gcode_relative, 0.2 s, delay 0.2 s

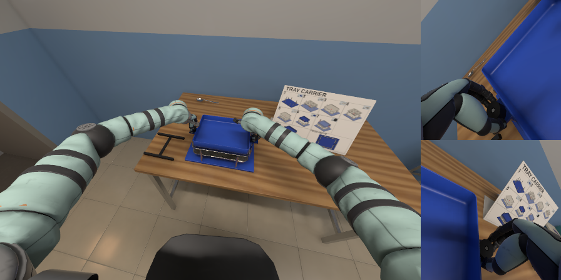R 606 -186 126, -1 0 -100, 68 -74 0, 18, tips 8 24 104, 17 58 105, 3 52 104. L 651 138 129, -1 0 -100, -99 17 1, 31, tips 13 -19 105, 18 -62 106, 3 -63 105. Base. Head 4 44. Camera 110 4 648, 67 5 -74, 7 -100 -1

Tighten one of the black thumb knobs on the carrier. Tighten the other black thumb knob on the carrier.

T1 G91 G1 X0.1 Y-0.9 Z-0.2 A0.0 B0.0 C0.0 S3.5
T2 G91 G1 X0.2 Y-0.9 Z0.7 A-0.2 B-0.5 C3.2 S23.2
T2 M100 (thumb) 0.1 0.4 0.1
T2 M100 (middle) 0.1 3.5 0.2
